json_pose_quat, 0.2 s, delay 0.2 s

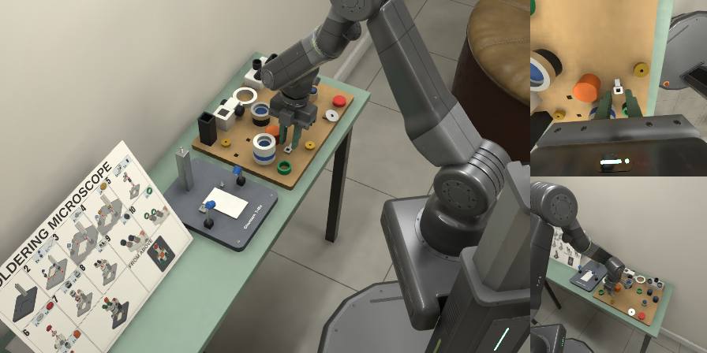R 410 309 37, -14 11 -98, -61 -79 0, 24. Base. Camera -688 505 1236, 63 -8 -77, -13 -99 -1
{"arm": {"position": [0.410, 0.309, 0.037], "rotation": [0.027, -0.943, 0.322, 0.083], "gripper": 0.024}, "base": [0.000, 0.000, 0.000]}

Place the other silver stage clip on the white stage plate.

{"arm": {"position": [0.410, 0.310, 0.033], "rotation": [0.028, -0.943, 0.322, 0.082]}}
